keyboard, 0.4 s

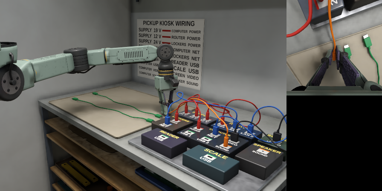R 99 378 1065, 4 100 -8, -91 0 -40, 11. Base. Camera 1207, 0 28 96, 100 1 0

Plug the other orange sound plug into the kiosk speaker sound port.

> a1 r37 w3 k3 q9 l1 x9
